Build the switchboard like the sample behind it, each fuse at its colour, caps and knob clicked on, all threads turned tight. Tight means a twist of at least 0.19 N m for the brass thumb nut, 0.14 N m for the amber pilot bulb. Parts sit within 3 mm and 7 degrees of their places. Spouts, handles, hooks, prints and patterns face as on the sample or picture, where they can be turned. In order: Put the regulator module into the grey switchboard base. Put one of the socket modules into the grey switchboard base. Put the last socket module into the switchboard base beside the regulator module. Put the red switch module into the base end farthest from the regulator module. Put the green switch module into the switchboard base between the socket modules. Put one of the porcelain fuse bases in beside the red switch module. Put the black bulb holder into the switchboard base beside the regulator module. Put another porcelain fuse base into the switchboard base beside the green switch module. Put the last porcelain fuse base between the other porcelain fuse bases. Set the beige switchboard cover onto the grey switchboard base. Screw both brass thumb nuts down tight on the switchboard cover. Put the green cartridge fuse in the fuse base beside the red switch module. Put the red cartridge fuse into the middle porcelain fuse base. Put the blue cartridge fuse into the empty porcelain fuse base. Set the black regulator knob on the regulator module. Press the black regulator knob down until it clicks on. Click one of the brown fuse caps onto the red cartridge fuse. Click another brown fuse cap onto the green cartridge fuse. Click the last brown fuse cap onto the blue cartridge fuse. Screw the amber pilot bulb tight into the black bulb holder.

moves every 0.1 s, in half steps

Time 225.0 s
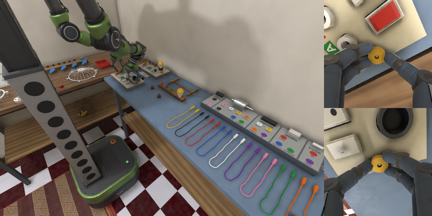C541 R448640489503600501592497539014t500484644i512515645m488515645e435548418 L410640535503600500401503511014t500516644i512484646m488486645e362554477

R496500500501644502500t500517493 L497500497501646502500
R497500499501642502500 L497500497503644501500t500488496m500509496
R497500497501630502500 L497500497502632499500
R497498497501610502500 L496500495502612499500t500489496i500511496m500508497
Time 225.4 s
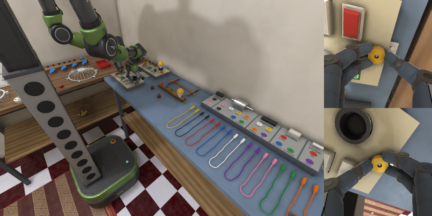C541 R448640490503600499593497465014t500484644i512514645m488516646e433552407 L410640535502600498435503576014t500517644i512484646m488486645e355554470

R496500495503576501500 L496500495502576499500t500490496
Rt500516494i500490496m500484494 Li500511496m500507497
R495500493t500515494 L493502494500518500500m500505498
Lt500490497i500514495
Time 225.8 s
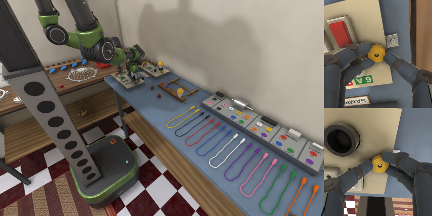C541 R448640490502600499577498437014t500484644i512514645m488517646e430553401 L411640536501600498463502593014t500516644i512482647m488488645e351554467

Rt500515494i500491496m500484494
Rt500514494 L491500493
hold
Ri500492497m500485495 Lt500492497i500512496
Rt500517493i500490496m500482493 Lt500489496i500515495m500505498
Rt500521490i500486494m500479491 Lt500481491i500521491m500511495
Rm500478491 Lt500477488i500525489m500515493
Rt500521490
R495500493498504501500 L491500493499504498500
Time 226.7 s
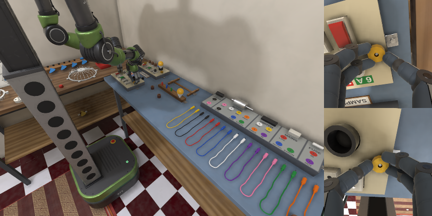C541 R448640490502600499577498436014t500484644i512514645m488517646e430553401 L411640536501600498464502593012t500515644i512482647m488489645e351554467

R495500493498518501500 L491500493499518498500t500478490i500526489
R495500493497534499500 L491500493499534498500
R495500493499548498500 L491500493500548500500
R495500491499552498500m500477490 L491500493500552500500
